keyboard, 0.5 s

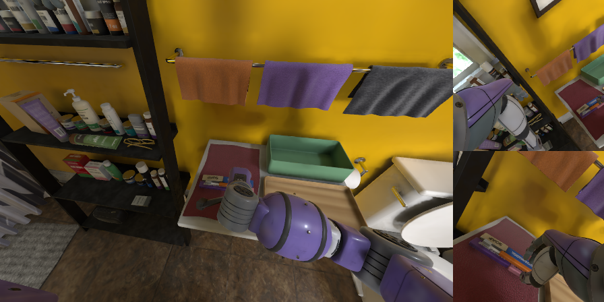R 31 455 282, 4 97 23, 16 -23 96, 25, tips 15 27 124, 24 66 125, 6 67 125, -10 41 66. L -270 -5 263, 0 100 0, -16 0 -99, 96, tips 15 12 123, 21 -106 124, 4 -106 125, -13 -107 122. Base. Head 9 45. Camera 534, 0 70 71, 100 0 0

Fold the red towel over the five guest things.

R> d10 f4 s25 k3 j1
